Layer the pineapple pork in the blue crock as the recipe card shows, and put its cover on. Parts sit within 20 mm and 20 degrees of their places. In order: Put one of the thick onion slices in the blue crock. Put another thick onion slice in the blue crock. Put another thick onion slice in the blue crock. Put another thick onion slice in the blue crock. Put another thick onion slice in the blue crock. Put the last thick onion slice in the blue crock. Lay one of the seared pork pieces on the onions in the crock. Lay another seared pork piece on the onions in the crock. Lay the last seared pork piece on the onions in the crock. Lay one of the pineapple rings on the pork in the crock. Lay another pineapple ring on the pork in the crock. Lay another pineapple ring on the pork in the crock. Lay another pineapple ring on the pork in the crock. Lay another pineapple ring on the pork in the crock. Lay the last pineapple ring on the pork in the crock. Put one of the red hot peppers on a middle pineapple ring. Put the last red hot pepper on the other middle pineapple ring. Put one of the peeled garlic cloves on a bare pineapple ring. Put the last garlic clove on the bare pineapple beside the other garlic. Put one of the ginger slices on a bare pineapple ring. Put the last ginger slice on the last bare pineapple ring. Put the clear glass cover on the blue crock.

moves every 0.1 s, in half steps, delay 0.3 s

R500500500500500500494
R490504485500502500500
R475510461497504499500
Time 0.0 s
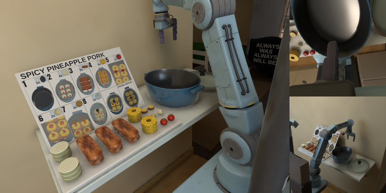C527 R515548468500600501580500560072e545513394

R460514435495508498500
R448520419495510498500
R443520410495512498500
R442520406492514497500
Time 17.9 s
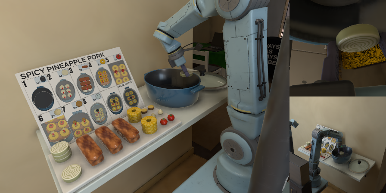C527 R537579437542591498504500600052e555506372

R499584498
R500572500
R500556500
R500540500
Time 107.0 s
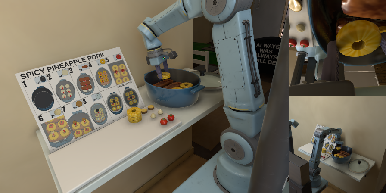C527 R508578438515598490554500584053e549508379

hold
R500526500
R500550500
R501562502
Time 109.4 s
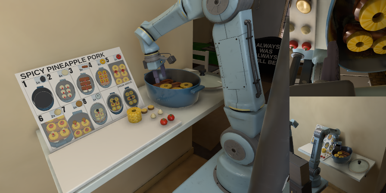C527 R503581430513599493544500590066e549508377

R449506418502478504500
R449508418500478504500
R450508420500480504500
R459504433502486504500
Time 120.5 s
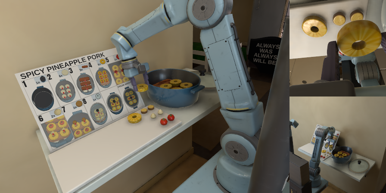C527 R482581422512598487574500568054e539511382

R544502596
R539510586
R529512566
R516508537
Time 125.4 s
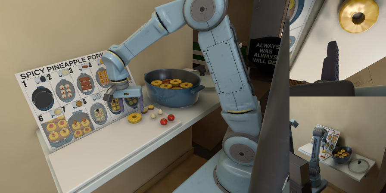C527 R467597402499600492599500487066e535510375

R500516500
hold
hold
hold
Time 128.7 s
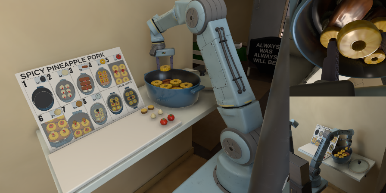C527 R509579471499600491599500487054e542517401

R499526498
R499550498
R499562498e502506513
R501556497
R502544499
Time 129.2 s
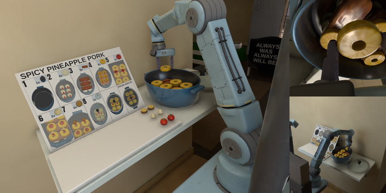C527 R509581471499600492599500487054e542517401

R500530500
R500514500
R500504500
hold
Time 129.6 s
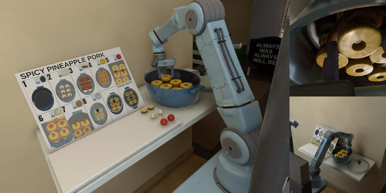C527 R509593470499600491599500487054e542518404

hold
R500500500500500500511
hold
hold
hold
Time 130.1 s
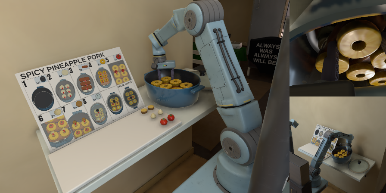C527 R509595471499600492599500487054e542519404

R499488498
R496466495
R493454472498502501500
R495458434498504501500
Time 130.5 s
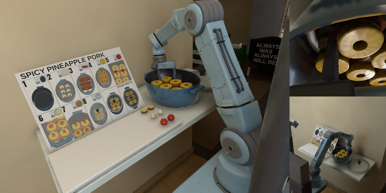C527 R509595471499600492599500487065e542519404

R496468404498506501500
R496476395496506500500
R497482397496506500500
R495482393496508500500
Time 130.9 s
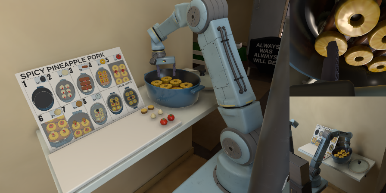C527 R508587464498600491599500486065e544515397

R495484393496508500500
R496488395496508500500
R497490393496508500500
R495494392496506500500
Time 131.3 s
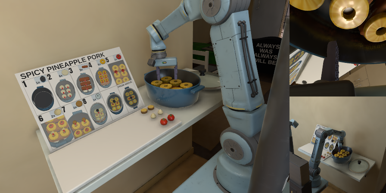C527 R506582440497599489598501480065e550508380

R495502392496506500500
R497510393496506500500
R497514406496506500500
R497514419
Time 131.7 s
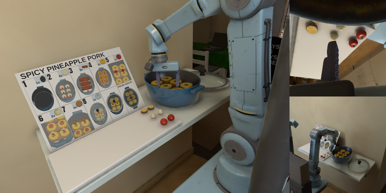C527 R505580417496599486597500475065e557505365

R497510448498502501500
R499506479
hold
R500500500
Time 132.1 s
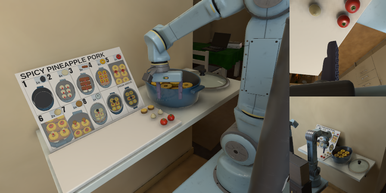C527 R503583396495599484596500471065e564505355

hold
R504516505500500500475
R513546514
R518570520
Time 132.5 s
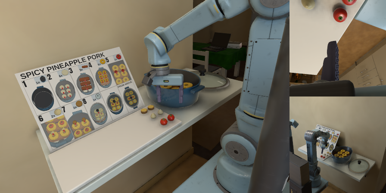C527 R503584393495599484595500470065e565505354

R518582518
R512572512
R504550505
R501530502
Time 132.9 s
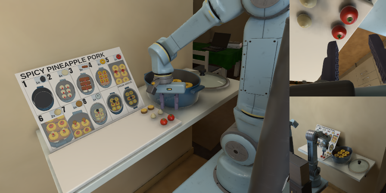C527 R506595396495599484595500470040e563505357

R500514500
hold
hold
hold
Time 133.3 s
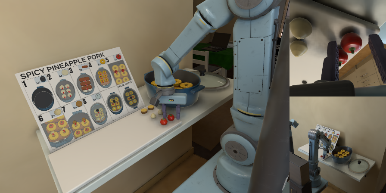C527 R507605397495599484595500470040e558505362

R500500500500500500484
hold
hold
hold
hold
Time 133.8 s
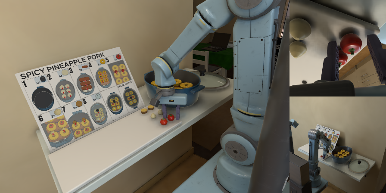C527 R507605397495599484595500470034e558505363

hold
R500490500500500500497
R499472503
R501448511
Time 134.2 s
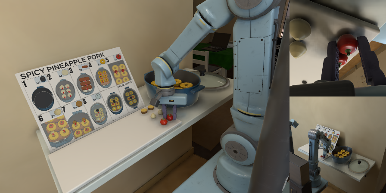C527 R507605397495599484595500470026e558505363

R501428526
R500418542
R499420554
R499426567
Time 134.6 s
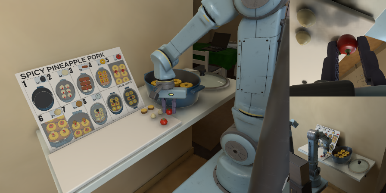C527 R507597399495599484595500470025e560505360

R500442578
R501460590
R501480599
R502498601
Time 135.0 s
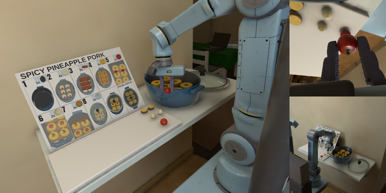C527 R508580411495599484595500470025e561505360

R501510599
R501514590
R501512575
R500508551
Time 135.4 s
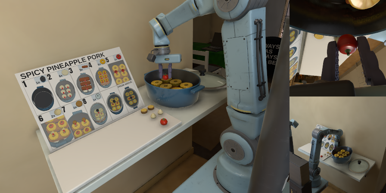C527 R509576433495599483595500470025e554506372

R501504521
hold
hold
hold
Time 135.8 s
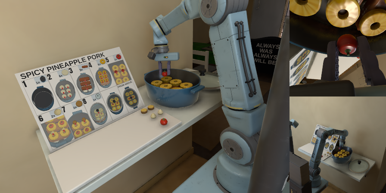C527 R510579447495599483595500470025e549509384

R498520501
R499542503
R499552503
R500548500
R500536500
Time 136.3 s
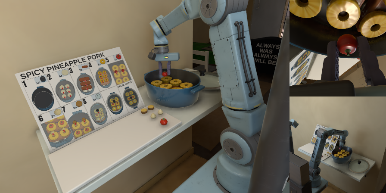C527 R510580447495599484595500470025e548510385

R500524500
R500512500
R500504500
hold
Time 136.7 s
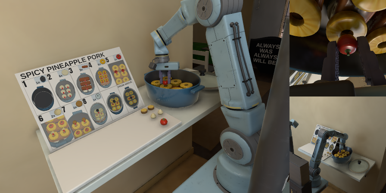C527 R509590447495599484595500470025e547511388

hold
R500500500498500501513
hold
hold
hold
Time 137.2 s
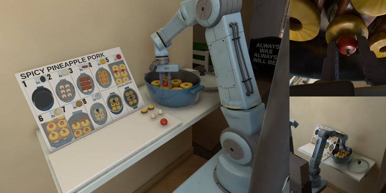C527 R510592447495599484595500470025e547511388

R498500501
R496498502
R496482500
R496454497500498500500
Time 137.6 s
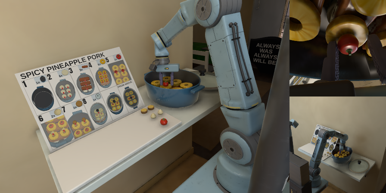C527 R510592447495598483595500470038e547511388

R498446472500488500500
R495458434500476500500
R492476409500466500500
R493486406500462500500
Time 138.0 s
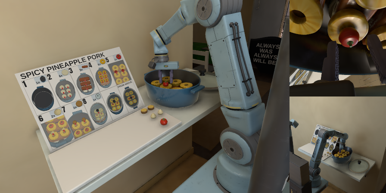C527 R509587447495598483596500471038e547511387

R494494414500462500500
R493494417500462500500
R492494419500462500500
R493498421500462500500
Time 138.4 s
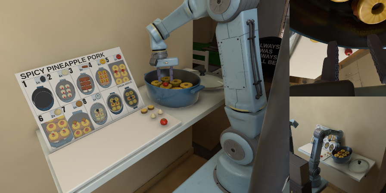C527 R507580430499598483600500493038e552507375

R493500421500462500500
R494502419500462500500
R493506417499462498500
R492512410499462498500
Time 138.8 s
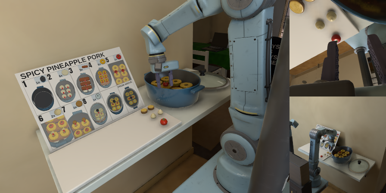C527 R505580412504599483598500522038e557505365

R492516413498466501500
R495514425498474501500
R495512447500482500500
R498506477500492500500
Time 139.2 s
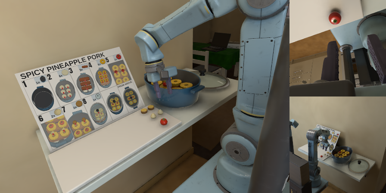C527 R502581394509599485587499549038e562505357

hold
hold
hold
R497530512
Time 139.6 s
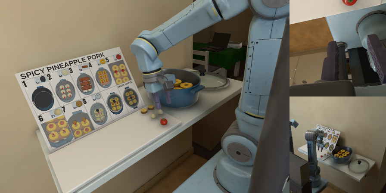C527 R501584382511599487579500561038e564505354

R496564524
R495580527
R496580520
R498562510
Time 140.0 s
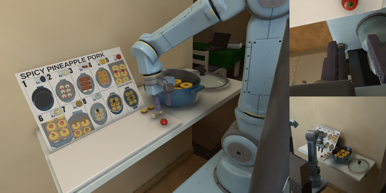C527 R501588384511598486579500561038e562505356

R500542504
R500520500
R500506500
hold
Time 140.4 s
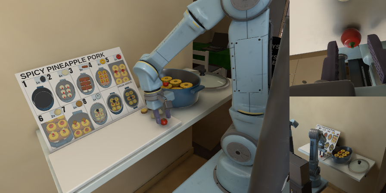C527 R500603387511598486579500561038e554505364

hold
R500498500500500500485
hold
R500500500
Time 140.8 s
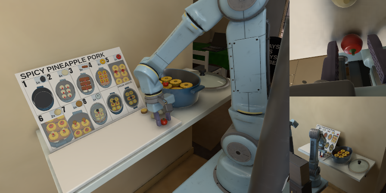C527 R500605388511598486579500561038e553506365

hold
R500498500
R500480500
R502456504
